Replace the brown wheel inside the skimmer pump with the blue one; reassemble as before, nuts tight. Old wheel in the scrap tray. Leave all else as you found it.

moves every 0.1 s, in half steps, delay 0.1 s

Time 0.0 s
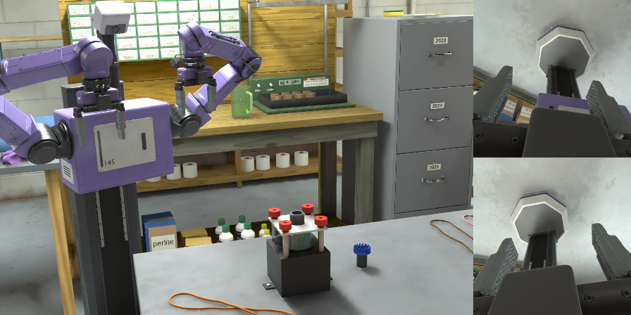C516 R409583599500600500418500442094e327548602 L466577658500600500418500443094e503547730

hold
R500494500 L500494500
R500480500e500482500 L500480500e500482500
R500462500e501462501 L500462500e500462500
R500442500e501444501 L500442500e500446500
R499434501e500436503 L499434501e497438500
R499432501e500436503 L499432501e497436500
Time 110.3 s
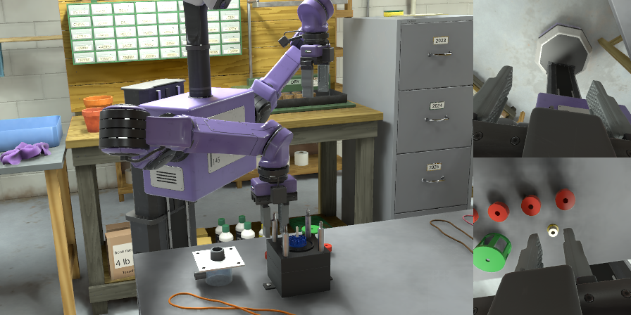C516 R515630547500600500403500477029e444556506 L549562628500600500449500414094e554532708

hold
hold
hold
R500516500
R499530499
R499540499
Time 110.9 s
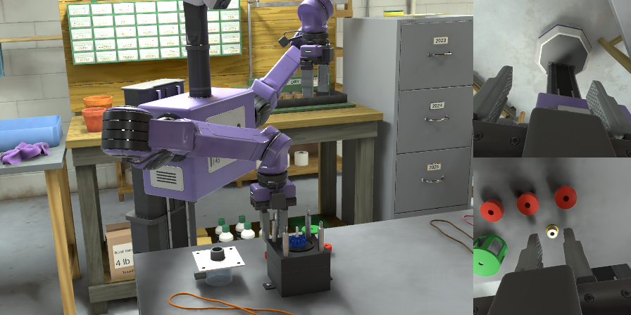C516 R515633548500600500403500477029e445557505 L549562628500600500449500414094e554532708

R499540499
R500528500
hold
hold
R500500500500500500482
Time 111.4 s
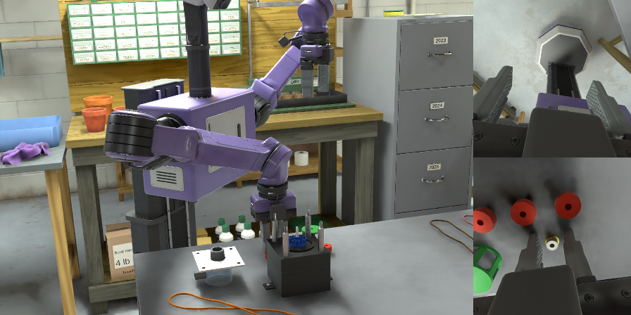C516 R514639548500600500403500477029e447559505 L549562628500600500449500414094e554532708

R500500500
Re500510497
hold
R500496500
R501478499500500500493
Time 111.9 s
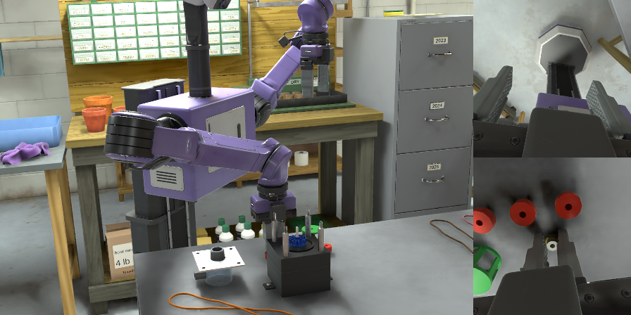C516 R514640548500600500403500477016e447560505 L549562628500600500449500414094e554532708

R501454496
R503428489500500500504
R504410479
R507400465
R511400455e470482507
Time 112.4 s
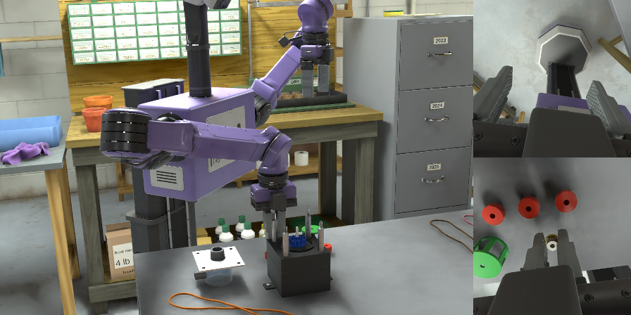C516 R515633547500600500403500477016e444557505 L549562628500600500449500414094e554532708

R514402443
R514408438
R517414429
R517420424
R519426418
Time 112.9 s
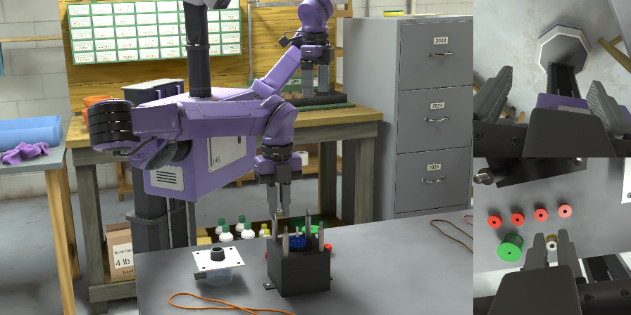C516 R517612536500600500403500477016e438554507 L549562628500600500449500414094e554532708

R521434414
R522446407
R523464402e513502499
R522498407
R518530419
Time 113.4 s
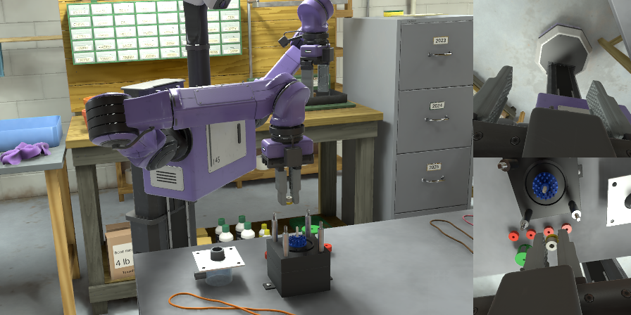C516 R521600519500600501403500477016e438552508 L549562628500600500449500414094e554532708

R512548445
R507548467
R501532487
R500518497
hold
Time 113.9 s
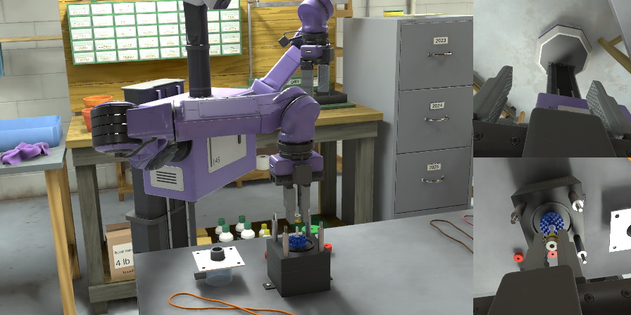C516 R524606508500600500403500477016e440555506 L549562628500600500449500414094e554532708

hold
R500500500
hold
R500500500
R500506500
R500516500
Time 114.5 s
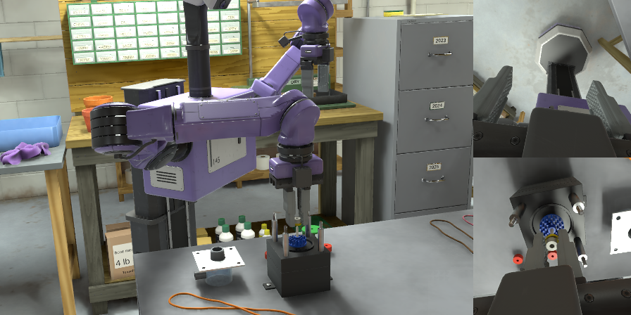C516 R524607508500600500403500477016e440556506 L549562628500600500449500414094e554532708

R500524500
R500528500
R500530500
R500532500
R500526500
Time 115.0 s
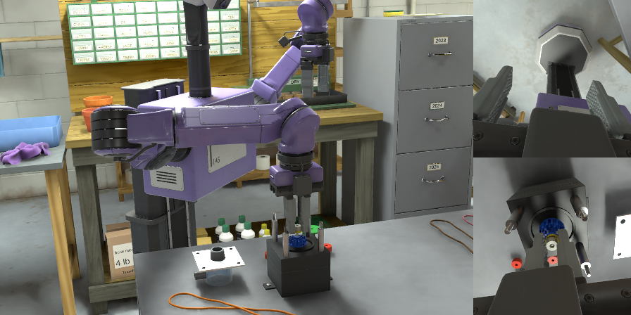C516 R524611508500600500403500477016e440557506 L549562628500600500449500414094e554532708

hold
hold
hold
hold
R499504501500498500513
hold
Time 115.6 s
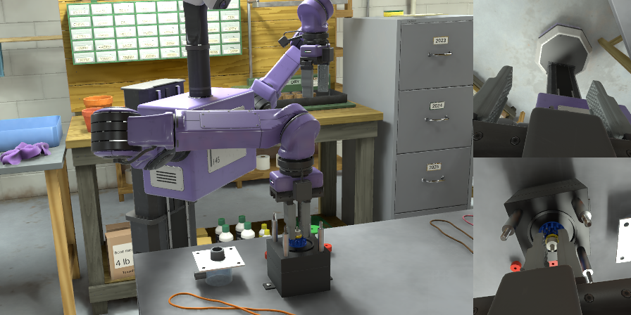C516 R524614508500600500403500477016e440558505 L549562628500600500449500414094e554532708

R500502500
R500498500500500500500
R500494500
R500474500e501496501
R501448501e501488504
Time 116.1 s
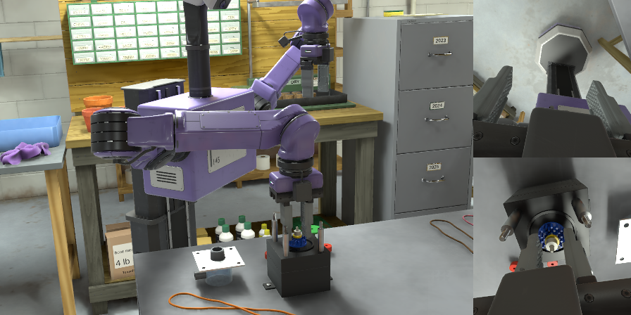C516 R524614509500600500403500476029e440558505 L549562628500600500449500414094e554532708

R503412508e504472510
R506388520500500500507e510456515
R513392549
R522416580500500500507
R530464609
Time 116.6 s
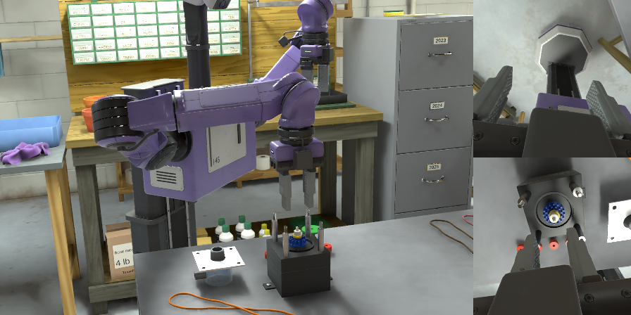C516 R525598512500600500403500476043e441552507 L549562628500600500449500414094e554532708

R536510626500500500506e550466518
R536550628e558482512
R536574626501500501504e564492510
R532592619e569498509
R532600613501500499505e575504509
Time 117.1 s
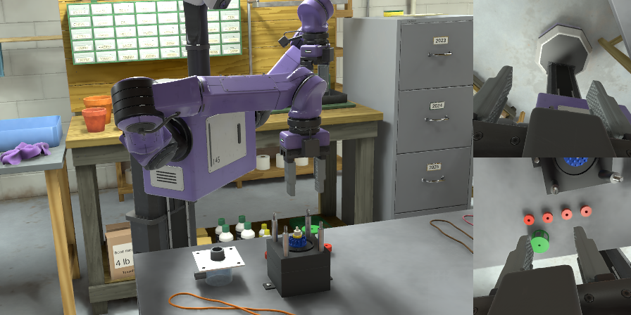C516 R531600533500600499403500477053e450545511 L549562628500600500449500414094e554532708

R529610607e575510509
R526612596e581518512
R520602576
R514584554
R507554530
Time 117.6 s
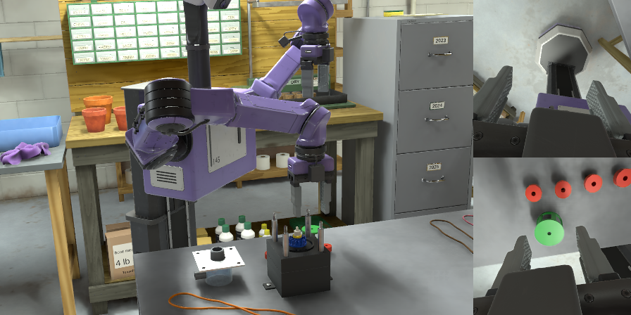C516 R537621553500600499403500477058e465547513 L549562628500600500449500414094e554532708

R503530514
hold
hold
hold
hold
R500518500
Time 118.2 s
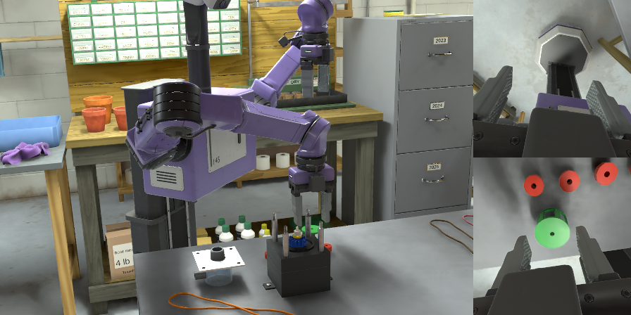C516 R537627556500600500403500477058e468548514 L549562628500600500449500414094e554532708

R500534500
R500546500501500501500e514524494
R500546500
R500534500
hold
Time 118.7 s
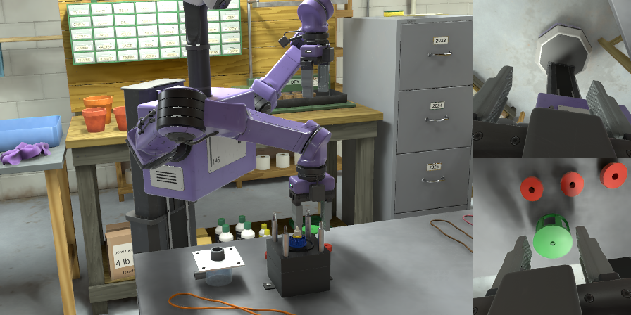C516 R537632556500600500403500477058e470551513 L549562628500600500449500414094e554532708

hold
R499502501500500500484
R500500500
hold
hold
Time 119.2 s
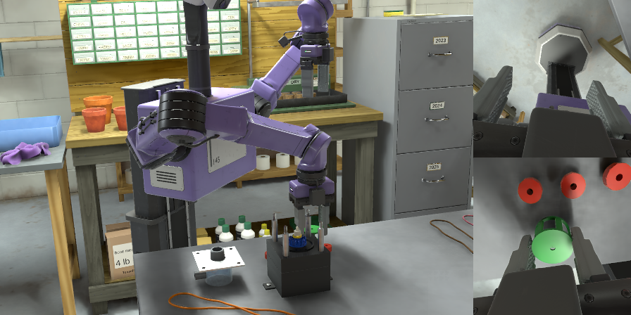C516 R537634556500600500403500477047e471552513 L549562628500600500449500414094e554532708

R500496500
R500476500500500500492
R500448497
R497412489e469468503
R494384477e455462503
R488370460e442464499
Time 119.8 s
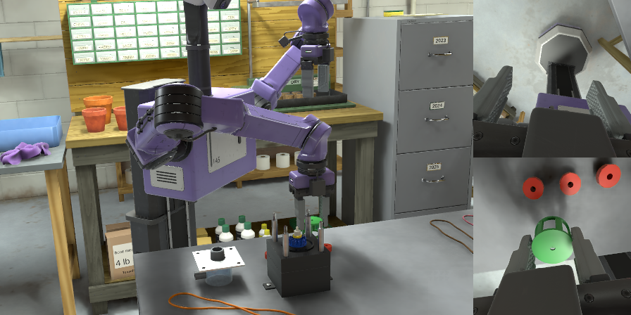C516 R537627555500600500403500477047e469549513 L550562628500600500449500414094e554532708

R481368442e436468499
R475376422e429478495
R473388405e429488492
R468406390e431500488
R465424376499500501500e432508486
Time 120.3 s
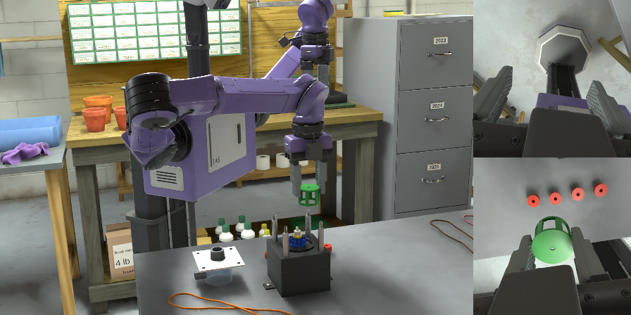C516 R534603543500600501403501477047e456544513 L549562628500600500449500414094e554532708

R461448366e436520482
R460470359e442530482
R460504364e450540479
R465532376e457548478
R473550408
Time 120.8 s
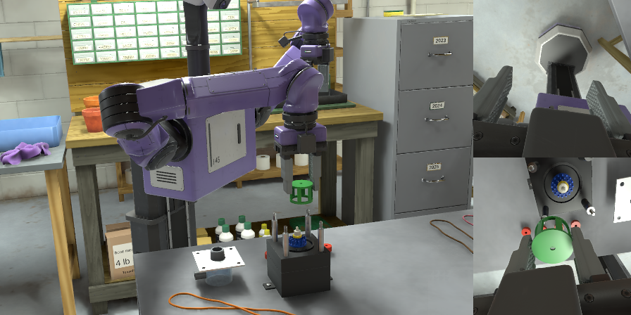C516 R527595518500600501403501476047e444548509 L549562628500600500449500414094e554532708

R483554441
R491540472
hold
hold
hold
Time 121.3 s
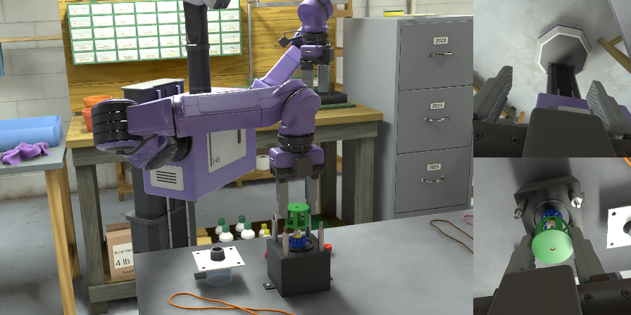C516 R524603508500600500403500477047e440554507 L549562628500600500449500414094e554532708

hold
R500514500
R500528500
R500542500
R500546500
R500544500
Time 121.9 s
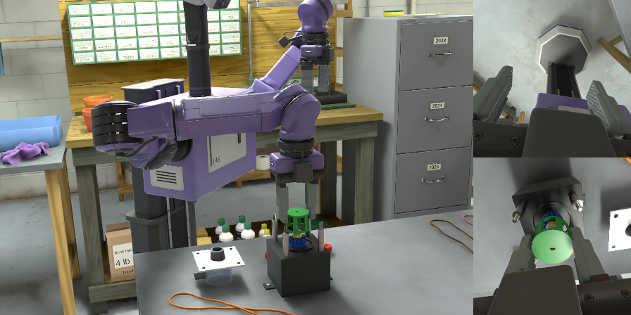C516 R524606508500600500403500477047e440555506 L549562628500600500449500414094e554532708

R499538501
R499532501
R500524500
R500516500
hold
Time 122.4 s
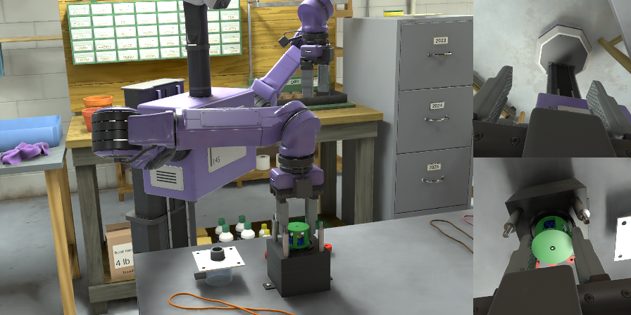C516 R524613508500600500403500477047e440557505 L549562628500600500449500414094e554532708

hold
hold
R500504500500500500512
hold
hold
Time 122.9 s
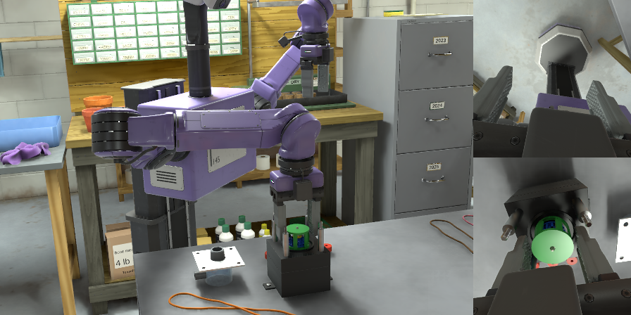C516 R524614508500600500403500477059e440558505 L549562628500600500449500414094e554532708

hold
R499488501
R499466501
R487444501e487490504
R465428504500500500497e467496504
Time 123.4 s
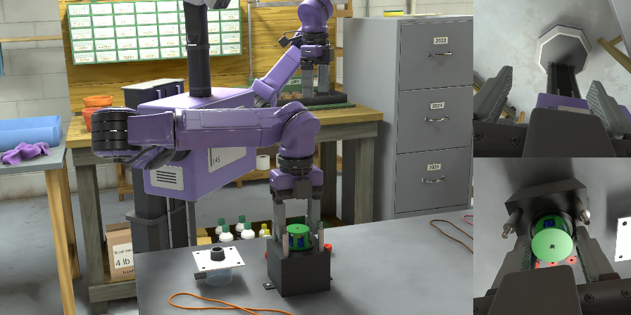C516 R524612508500600500403500477059e440557505 L549562628500600500449500414094e554532708

R432426509
R398436515500500500497
R374456519499500501493
R359480521
R359510523500500503497
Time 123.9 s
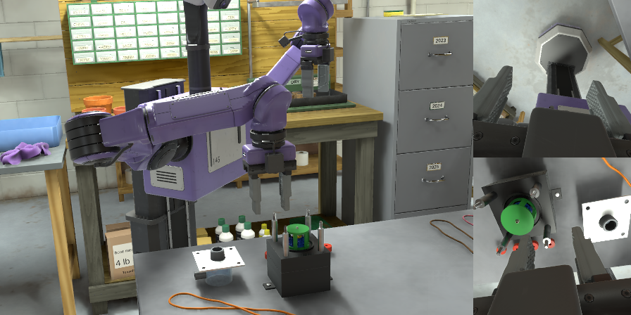C516 R509600510501600500403501477049e428560506 L549562628500600500449500414094e554532708

R366542522501500501500
R388572519e417646530
R415594515e431628539
R443594509e445590539
R467578504e462558530
